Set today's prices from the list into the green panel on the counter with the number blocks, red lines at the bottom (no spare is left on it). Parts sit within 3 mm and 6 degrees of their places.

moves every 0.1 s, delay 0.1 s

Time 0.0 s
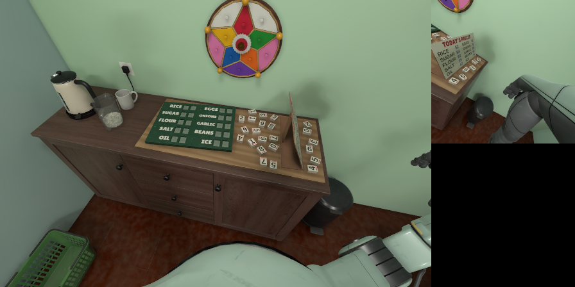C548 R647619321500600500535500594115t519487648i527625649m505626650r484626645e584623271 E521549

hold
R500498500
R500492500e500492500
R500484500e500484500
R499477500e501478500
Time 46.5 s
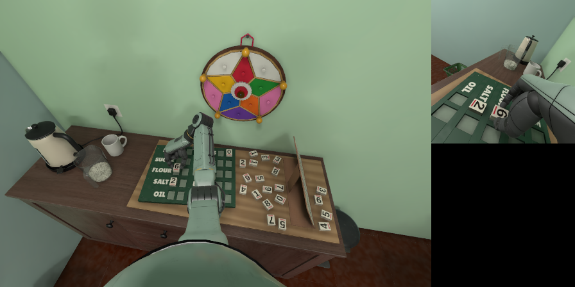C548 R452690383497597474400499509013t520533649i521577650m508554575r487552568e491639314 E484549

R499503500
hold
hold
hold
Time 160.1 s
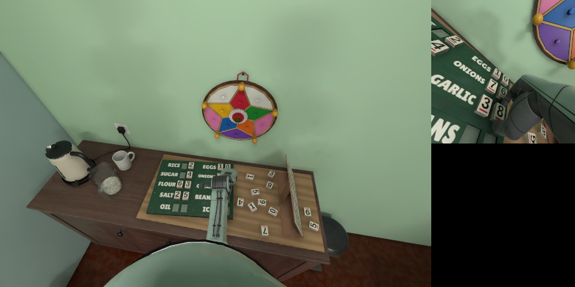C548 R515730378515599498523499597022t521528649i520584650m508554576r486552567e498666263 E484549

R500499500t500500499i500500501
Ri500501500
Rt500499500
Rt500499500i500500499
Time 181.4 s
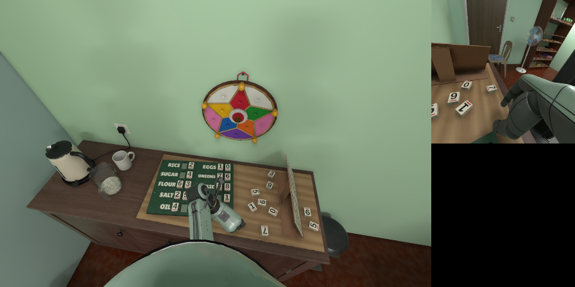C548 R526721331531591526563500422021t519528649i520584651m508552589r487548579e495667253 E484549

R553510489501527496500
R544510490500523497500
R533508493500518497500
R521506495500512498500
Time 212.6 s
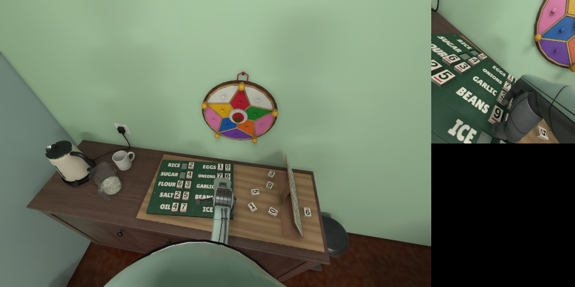C548 R503725362500600502505498600029t519524648i519590650m508552589r487548579e496668245 E484549

R529491493500489501500
R538494491499486500500
R544497489499484500500
R548501488499483500500
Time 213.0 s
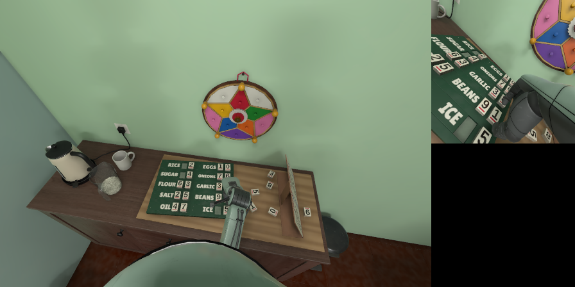C548 R515721360500600502489498599029t519524648i519590650m508552589r487548580e497668247 E484549

R548503488499483499500
R545505489499483499500
R537507491499486499500
R528509493499489499500
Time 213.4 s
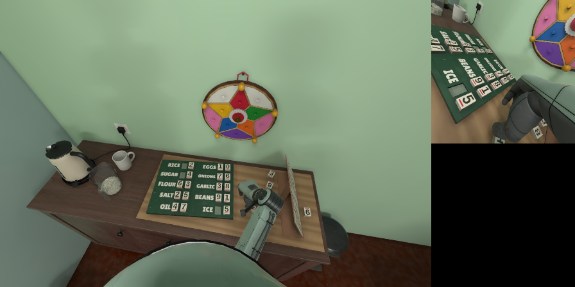C548 R536722354500600502464498593029t519524648i519590650m508552589r487548580e504667255 E484549

R518510495499493500500
R510510497499496500500
R505507499
R501504500
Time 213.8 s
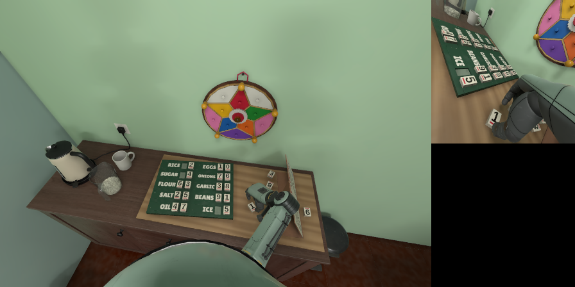C548 R545726352499600501453499588029t519524648i519590650m508552589r487548580e510665260 E484549

hold
hold
hold
R500505500
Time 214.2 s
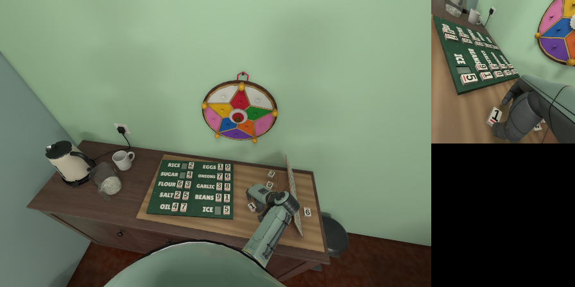C548 R545727352500600500453499588029t519524648i519590650m508552589r487548580e510665261 E484549

R500511500
R500513500
R500511500
R500509500
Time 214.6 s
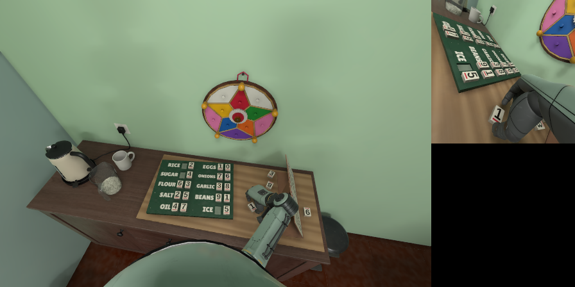C548 R545731352500600500453499588029t519524648i519590650m508552589r487548580e511665261 E484549

R500506500
R500503500
hold
hold
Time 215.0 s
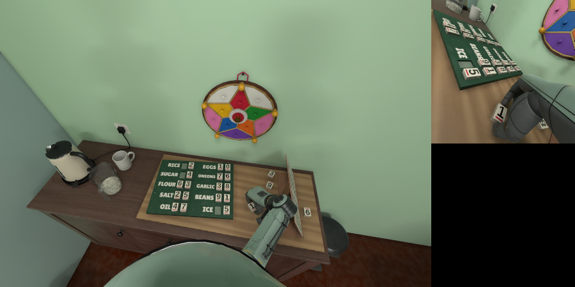C548 R545734352500600500453499588029t519524648i519590650m508552589r487548580e511665261 E484549

Rt500501500i500497499
Rt500504500i500494499
Ri500494500
Rt500504500
Rt500504500i500496500
Rt500501500i500498500
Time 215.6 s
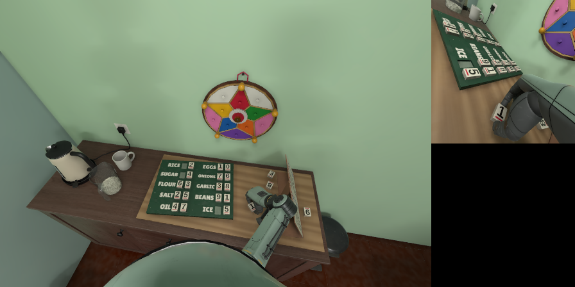C548 R545734352500600500453499588022t519527649i520585650m508552589r487548580e511665261 E484549

Rt501506499i501493499m500500498r500500498
Rt501510498i502488498m500500496r500500496
R500499500t501512498i502488497
R500493500t501513498i502486497m500500496r500500496
R499486500t501514497m500500496r500500497
R497481499500501499500m500500496r500500497
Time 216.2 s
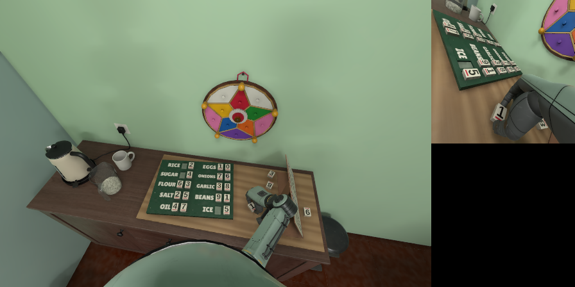C548 R545732352500600501453499588021t519528649i520583650m508553585r487548575e511665261 E484549

R494478499500502500500m500500496r500501497
R486480498500505500500
R477485498500508500500m500500496r500501497
R465490496500512500500
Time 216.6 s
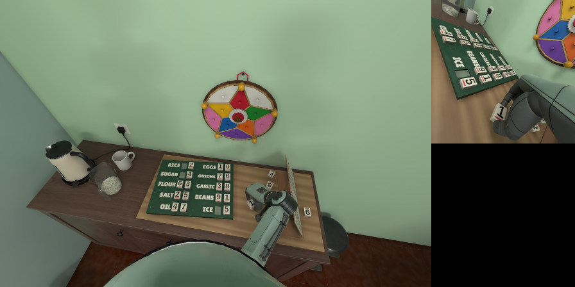C548 R542723352500600501457500590020t519529648i520583650m508553580r487549572e507666258 E484549

R457493495500516501500m500501497r500501497
R452498495500517501500
R450502495500518500500
R452504495500517500500m500501499r500502499
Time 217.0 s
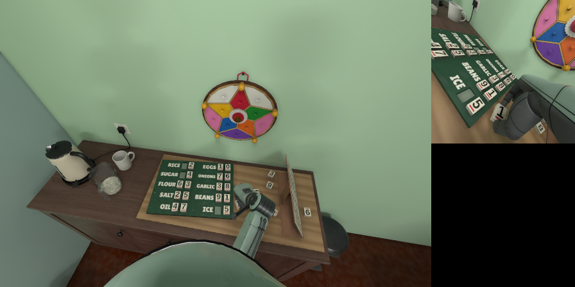C548 R525720350500600500477500597021t519529648i520583650m508553577r487550569e497668245 E484549

R458505496501515501500
R467508497501512501500
R476510497501509501500
R485510498500505501500
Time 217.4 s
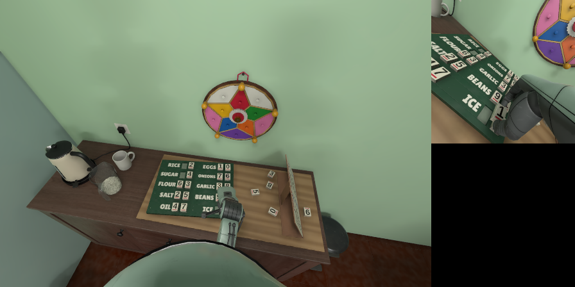C548 R506723348501600500500500600021t519529648i520583650m508554576r487552567e494667233 E484549

R493508500500502500500
R497505500500501500500
hold
R500501500500500501500
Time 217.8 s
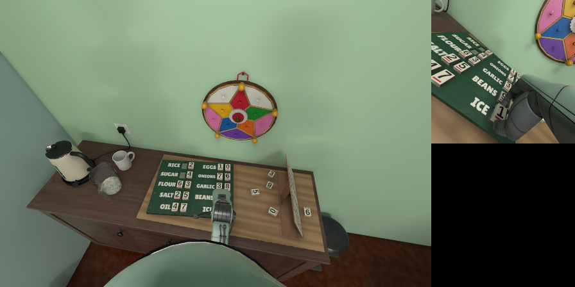C548 R502726347501600500506500600021t519529648i520583650m508554576r487552567e495667231 E484549

hold
hold
hold
R501502500501501500500
R501504500
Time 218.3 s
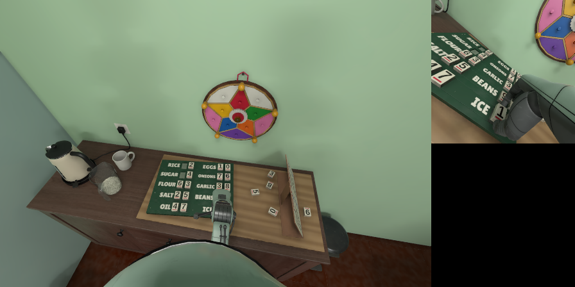C548 R502727347500600500506500600021t519529648i520583650m508554576r487552567e495667231 E484549

R501506499
R500506500
R500505500
R500504500
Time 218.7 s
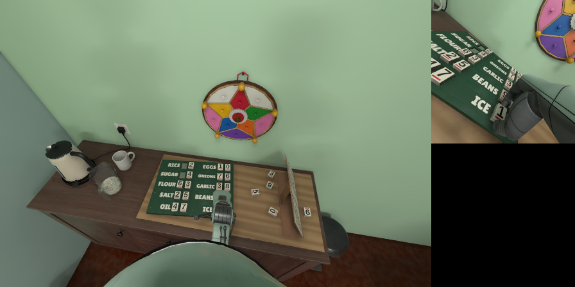C548 R502729347500600501506499600021t519529648i520583650m508554576r487552567e495667231 E484549

hold
R500501500
hold
hold
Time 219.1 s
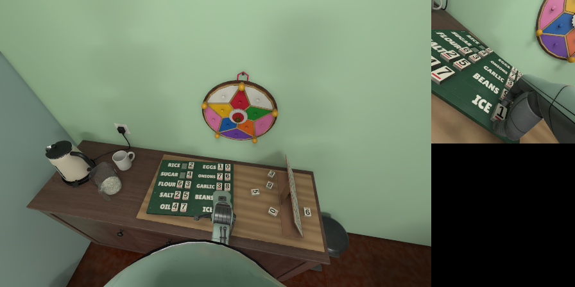C548 R502730347500600501506499600021t519529648i520583650m508554576r487552567e495667231 E484549

hold
R500499500t501506499i501493499
Rt500499500i500499500
Ri500501500
hold
Rt500500499i500501500
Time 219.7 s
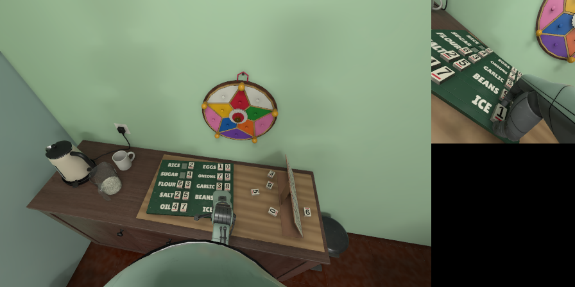C548 R502730347500600501506499600024t519527649i520585650m508554576r487552567e495667231 E484549

Rt500499500i500501500
Rt500495500i500505500m500500501r500500501
Rm500499506r500498505
Rt500497500m500499507r500499506
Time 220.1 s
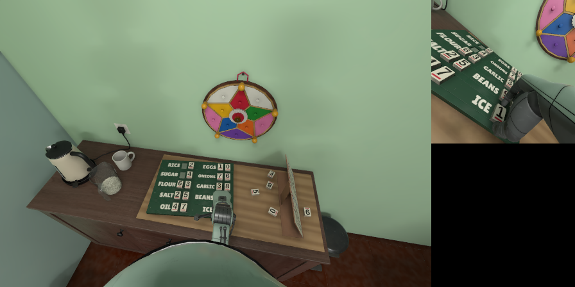C548 R502730347500600501506499600028t519524648i520588650m508554576r487552568e495667231 E484549

Rm500500507r500499506
Ri499500499m500500507r500499506
Rm500499506r500498505
R500498500m500499505r500498504
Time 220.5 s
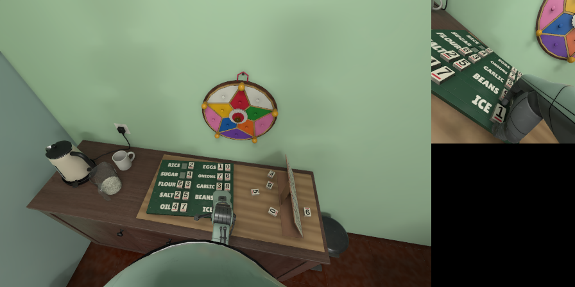C548 R502730347500600501506499600030t519522648i520590650m508553586r487550576e495667231 E484549

R500493500m500500502r500499503
R501488500500501499500m500500501
R503485501
R508485504500501499500
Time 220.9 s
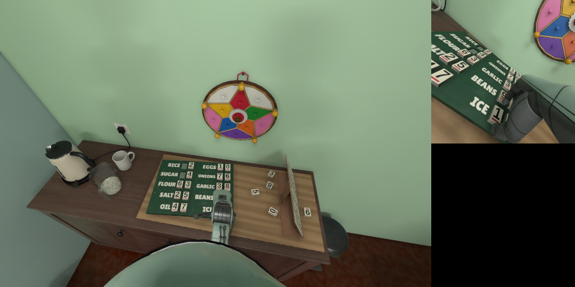C548 R503726347501600501507499600030t519522648i519590649m508553589r487549580e495667231 E484549

R517487509500503497500
R528490515499506495500
R539493521498508494500
R546496525498509493500
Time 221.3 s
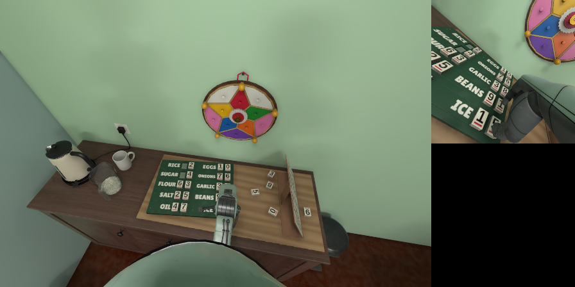C548 R512721352506600500513499599030t519522648i519590649m508553589r487549580e495668236 E484549

R551498528498510492500
R553500529498510491500
R554500529498511490500
R554500529497511490500
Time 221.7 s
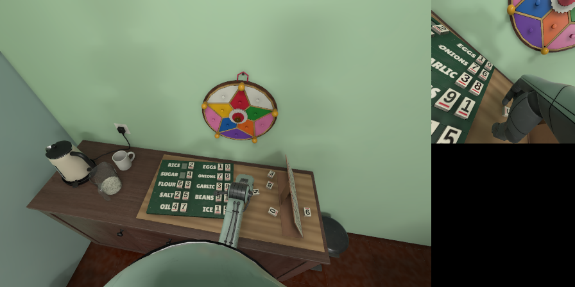C548 R535721364517598495528500596030t519522648i519590649m508553589r487549580e498668252 E484549

R553501529497511491500
R552502529497510491500
R548504527497509492500
R542506523497508493500
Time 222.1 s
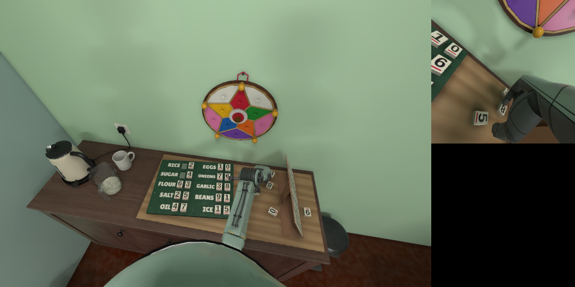C548 R559721377527595487543500590030t519522648i519590649m508553589r487549580e505664271 E484549

R531509517498506494500
R520510511499504496500
R510510506
R504508502
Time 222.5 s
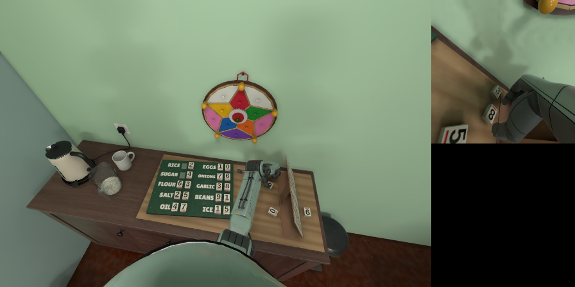C548 R571725383532593481551501586030t519522648i519590649m508553589r487549580e511658285 E484549

R501505501501500499500
hold
hold
hold
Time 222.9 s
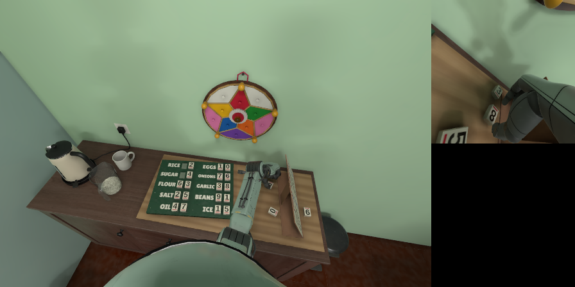C548 R572727384533593482551499586030t519522648i519590649m508553589r487549580e512657287 E484549

R500506499
R500511499
R500513499
R500511500
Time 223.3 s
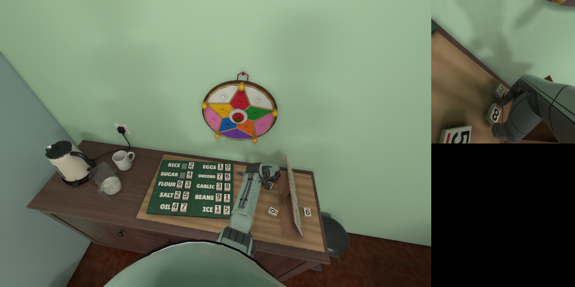C548 R572730383533593482551499586030t519522648i519590649m508553589r487549580e512657287 E484549

R500509500
R500506501
R500503500
R500501500
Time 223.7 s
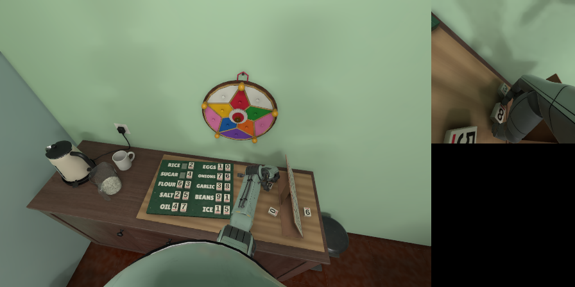C548 R572734383533593481551499586030t519522648i519590649m508553589r487549580e513656288 E484549

hold
hold
Rt500501500
Rt500505500i500496500
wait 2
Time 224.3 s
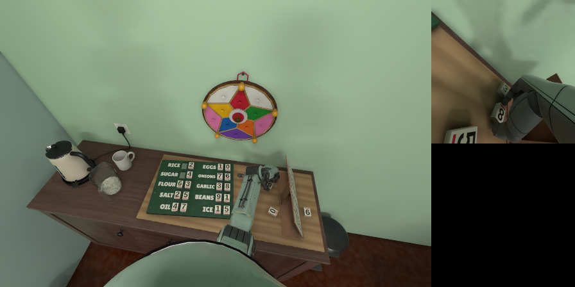C548 R572734383533593482551499586027t519525648i519588649m508553589r487549580e513656288 E484549

Rt500503500i500497500
Rt500503500i500497500
Rt500503500
Rt500501500i500499500
Rt501505499i501495499m500500498r500500498
Rt501510498i501490498m500500496r500500496
R500499500t501511498i502489498
R500493500t501512498i502488498m500500496r500500496
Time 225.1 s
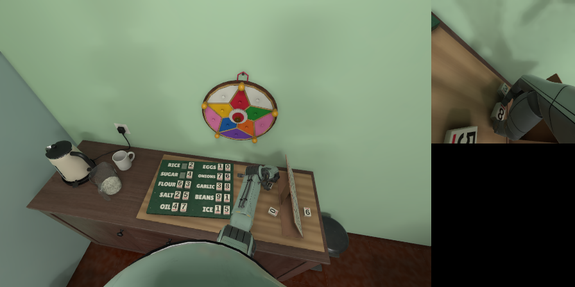C548 R572734383533593482551499586021t520529648i520585649m508553587r487549578e513656288 E484549

R500485500499501500500m500500496r500500497
R499480499i501489498m500500496r500500497
R496478497500503500500m500500496r500500497
R490481492500508500500
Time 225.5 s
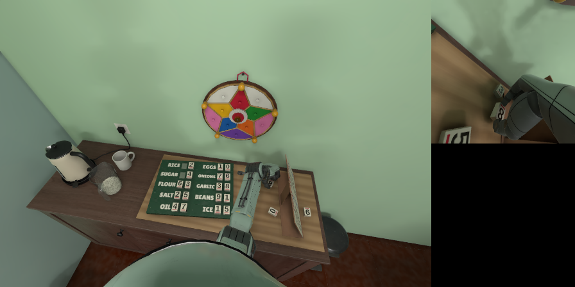C548 R572728383533593481551500586020t520529649i520584650m508553582r487549574e512657287 E484549

R483484487500513500500m500500496r500501497
R475489481500518500500
R469494475499523500500m500501497r500501497
R466499472499527500500
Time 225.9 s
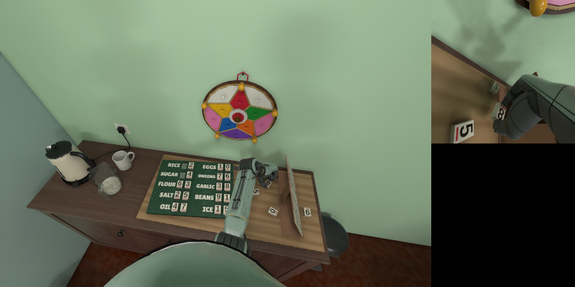C548 R565721377528593476566499575020t520529649i520584650m508553578r487549570e508659283 E484549

R464503471499529500500r500501498
R466507472499527500500
R470510475499524500500
R476514480498519500500r500501499
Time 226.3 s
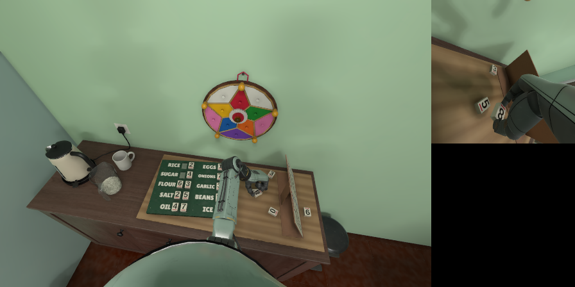C548 R549722365517593467590499543021t520529649i520584650m508554576r487551568e502660282 E484549

R482516486498514500500
R489516492499509500500
R495515496500505501500
R498509498
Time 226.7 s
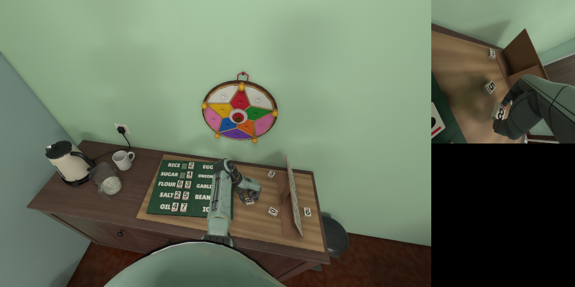C548 R541728358509593463598499522021t520529649i520584650m508554576r487551567e500660284 E484549

hold
hold
hold
R500504500
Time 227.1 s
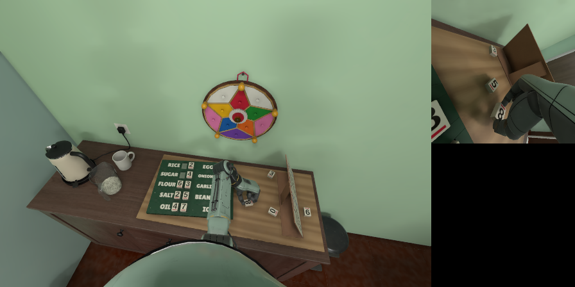C548 R540731357508593463598500520021t520529649i520584650m508554576r487551567e500659284 E484549

R499507500
R499507500
R500505500500499499500
hold
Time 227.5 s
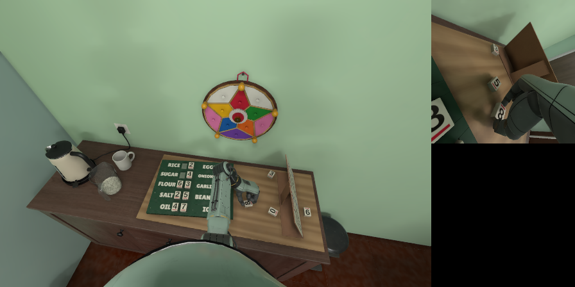C548 R540733357508593463598500521021t520529649i520584650m508554576r487551567e500659284 E484549

R500500500500500500500
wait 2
Rt501506499i501494499
R500499500t500499500i500499500
Ri500501500
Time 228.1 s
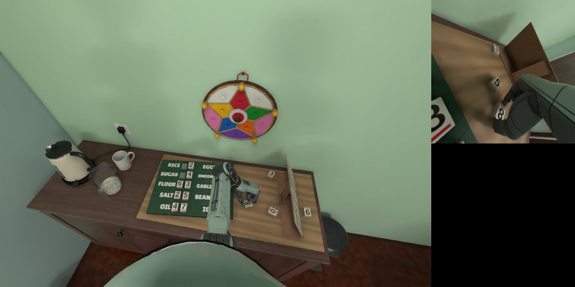C548 R540734357508593463598499521021t520529649i520585650m508554576r487551567e499659285 E484549

hold
Rt500499500i500501500
Ri500501500
Rt500497500i500503500
hold
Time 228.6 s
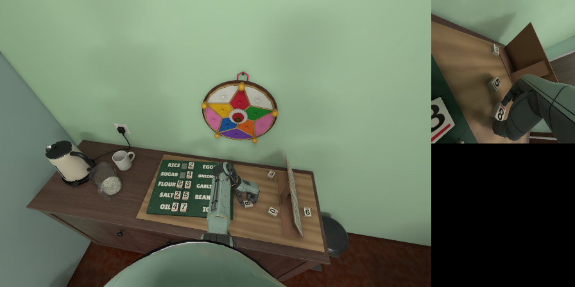C548 R540733357508593463598499521024t520527649i520587650m508554576r487551567e499659285 E484549

Rt500496500m500499504r500499504
R500496500m500499508r500498506
R500489500m500498509r500499508
R500483500500499500500m500500507r500499507
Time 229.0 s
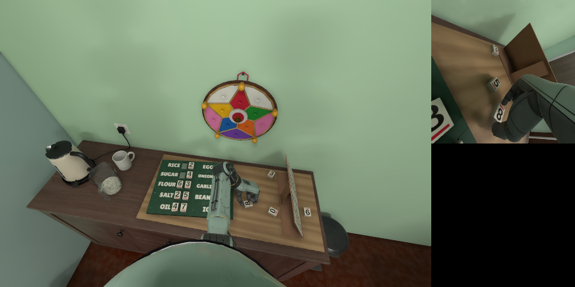C548 R540732357508593463598499521029t519523649i520589650m508552582r487550572e499659284 E484549

R500480499500498500500m500500505r500499506
R499480499500494500500m499501504r500499504
R499483499501488500500
R499488499502481501500
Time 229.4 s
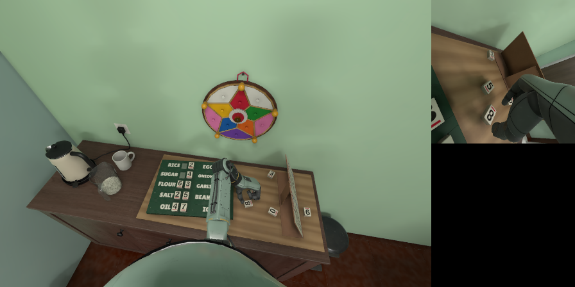C548 R540724357511593465596499528029t519523649i520589650m508552589r487549579e499661281 E484549

R499492498503474502500r500500501
R499495497503469502500
R499498497504467502500
R499500498504467503500
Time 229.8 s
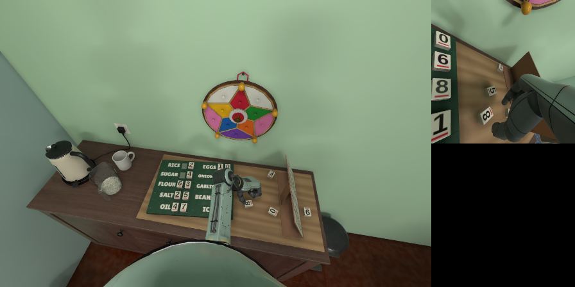C548 R540720357521594475577500564029t519523649i520590650m507553589r487549580e498665266 E484549

R500501498503469503500
R500501498502471503500
R500500499502473503500
R500500499502474503500
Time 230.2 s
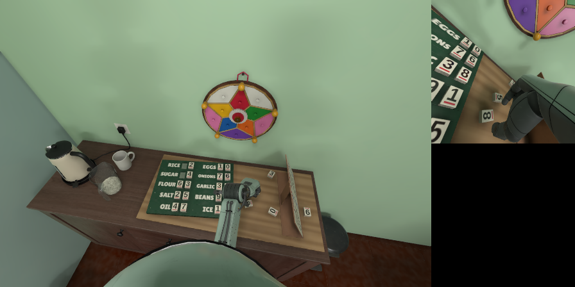C548 R540721357525596489540500592029t519523649i520590650m507553589r487549580e498668251 E484549

R501500498501475504500
R501500498501476504500
R501500499500477503500
R501501499500476503500
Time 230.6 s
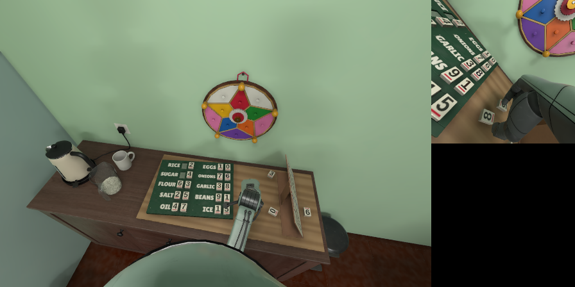C548 R540720357522597500503500600029t519523649i520590650m507553589r487549580e498668247 E484549

R501501499500474503500
R501500499499473504500
R501499500498472504500
R502500500498469504500
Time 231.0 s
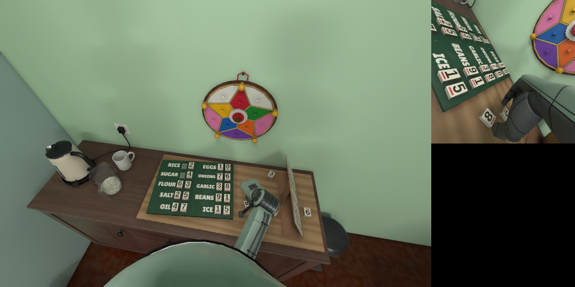C548 R540720357517598507464500593029t519523649i520590650m507553589r487549580e501667252 E484549

R502500500498467504500
R502500500497466504500
R502500500496465503500
R501500500495465502500
